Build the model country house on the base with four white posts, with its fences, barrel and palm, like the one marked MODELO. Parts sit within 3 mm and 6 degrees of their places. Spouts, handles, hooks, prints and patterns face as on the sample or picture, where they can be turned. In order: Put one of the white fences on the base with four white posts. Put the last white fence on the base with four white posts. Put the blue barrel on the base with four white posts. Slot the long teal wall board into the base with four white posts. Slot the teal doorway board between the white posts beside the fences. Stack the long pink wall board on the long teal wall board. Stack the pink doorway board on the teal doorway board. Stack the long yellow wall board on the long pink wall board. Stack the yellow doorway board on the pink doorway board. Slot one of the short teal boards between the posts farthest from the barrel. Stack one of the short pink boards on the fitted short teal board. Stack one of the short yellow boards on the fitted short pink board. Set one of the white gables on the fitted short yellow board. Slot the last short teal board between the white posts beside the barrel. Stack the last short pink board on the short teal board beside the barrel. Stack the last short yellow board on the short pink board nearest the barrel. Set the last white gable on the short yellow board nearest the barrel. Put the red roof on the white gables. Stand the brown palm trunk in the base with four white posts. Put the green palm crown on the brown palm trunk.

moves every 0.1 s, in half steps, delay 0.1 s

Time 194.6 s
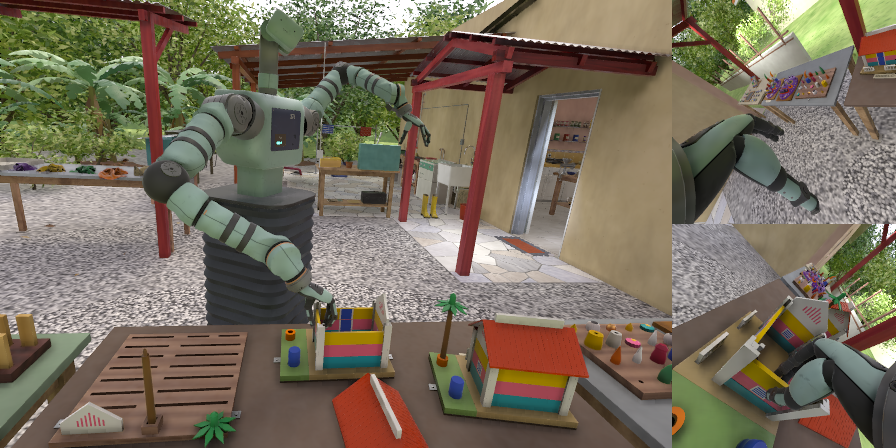C516 R496615440500600502600500501018t512523605i517554607m504554606e411532433 L576510596500600500408500538081t513510603i518411604m503410605e503444653

R498490501
R498468501
R495450498500506500500
R481444492500520500500
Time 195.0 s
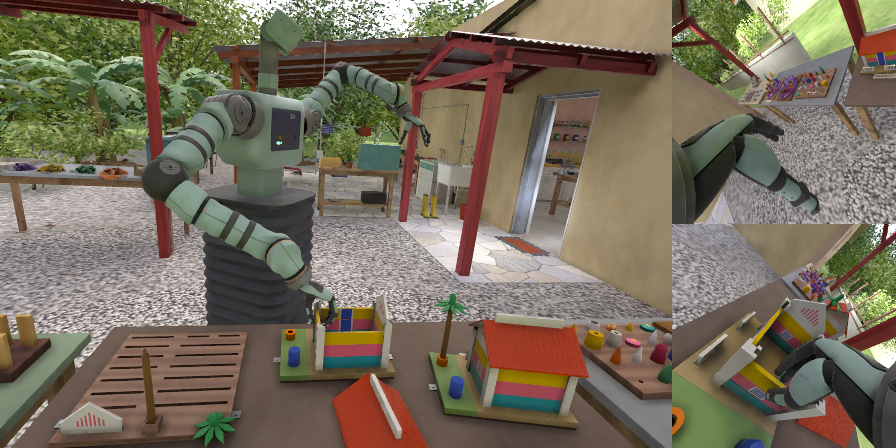C516 R496611440500600501600500501019t513524605i518555605m504555606e409529432 L576510596500600500408500538081t513510603i518411604m503410605e503444653

R464444480500532500500
R442448466500536500500
R426456455500534500500
R424466456500530500500
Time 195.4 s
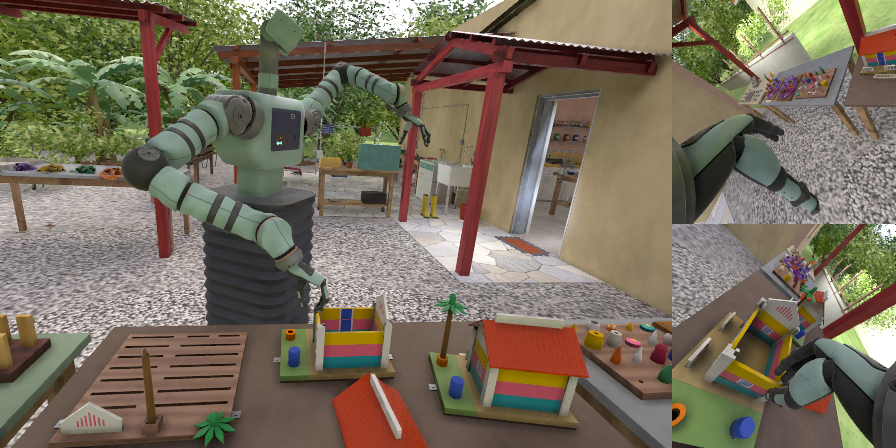C516 R488601435500600502598500481019t513524605i518555605m504555606e399524433 L576510596500600500408500538081t513510603i518411604m503410605e502444653

R429474458500530500500
R431480457498534501500
R431482457498536501500
R426484455498536501500
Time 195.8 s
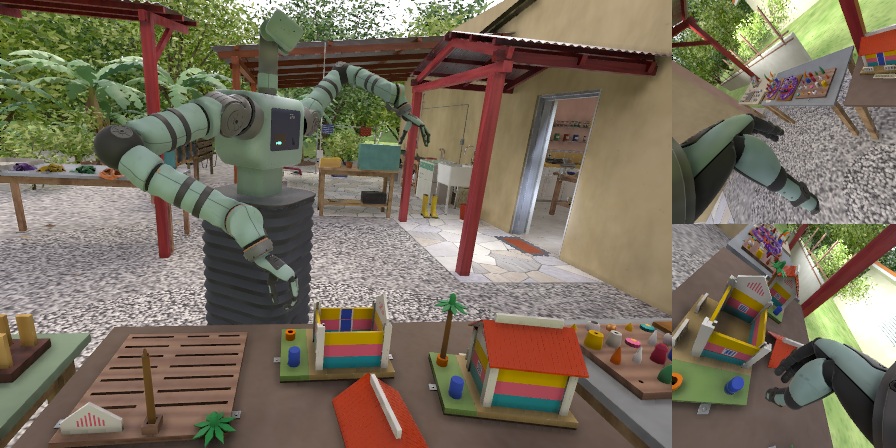C516 R471594424500600502589500455019t513524605i518555605m504555606e384514436 L576510596500600500408500538081t513510603i518411604m503410605e503444653

R418486453498536501500
R413486448498536501500
R410488445498536501500
R408490446498534501500
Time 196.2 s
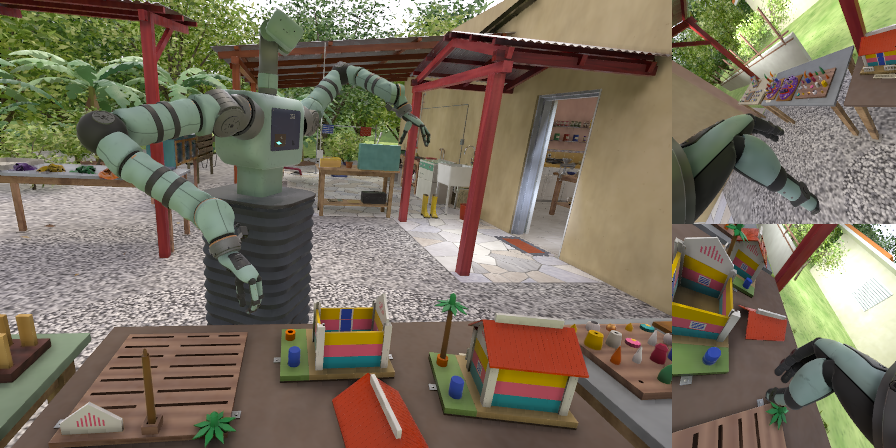C516 R455592415501600501576500435019t513524605i518555605m504555606e375509441 L576510596500600500408500538081t513510603i518411604m503410605e503444653

R407492444498532501500
R407492444500532500500
R407494444500530500500
R409494443499528503500
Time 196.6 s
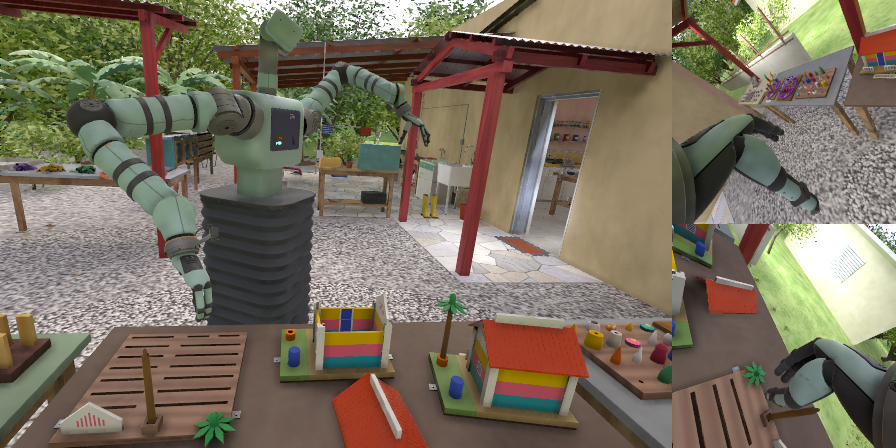C516 R435590402501600501557500418019t513524605i518555605m504555606e367503447 L575510596500600500408500538081t513510603i518411604m503410605e503444653

R410496445499528503500
R413502448498532501500
R420510452498536501500
R428520456498536501500
